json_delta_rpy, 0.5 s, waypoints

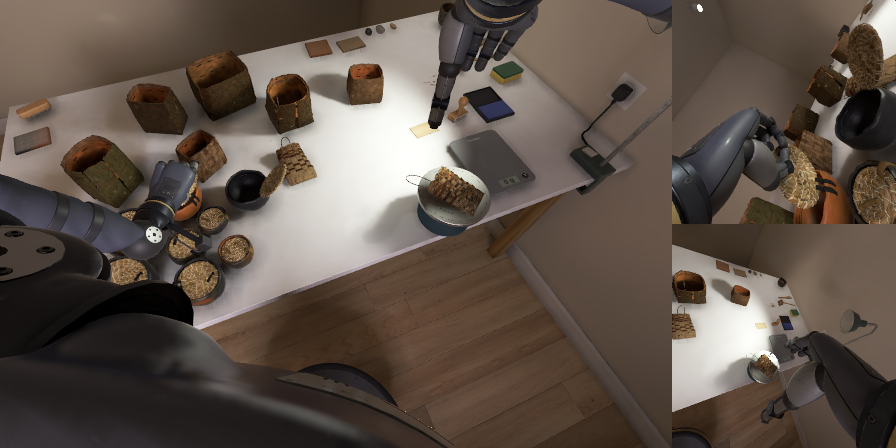R 476 37 501, 0 0 -100, 100 0 0, 96, tips 15 -12 123, 21 106 124, 4 106 125, -13 107 122, -28 104 102. L 411 530 153, 54 48 -69, -81 7 -58, 0, tips 18 -36 107, 20 -52 108, 6 -44 66, -10 -41 59, -21 -40 54. Camera 111 27 753, 46 20 -86, 40 -92 0

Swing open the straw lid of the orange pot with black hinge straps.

{"right": {"position": {"x": 0.8, "y": 0.3, "z": 0.4}}, "left": {"position": {"x": 1.4, "y": -24.6, "z": -12.8}, "rotation": {"roll": 3.4, "pitch": 6.1, "yaw": -2.0}, "thumb": {"thumb_x": -0.3, "thumb_y": 3.1, "thumb_z": 0.1}, "index": {"index_x": -0.3, "index_y": -3.1, "index_z": 0.2}, "middle": {"middle_x": 0.0, "middle_y": 0.0, "middle_z": -0.5}, "ring": {"ring_x": -0.1, "ring_y": 0.1, "ring_z": 0.1}, "little": {"little_x": 0.4, "little_y": -0.1, "little_z": 0.1}}}
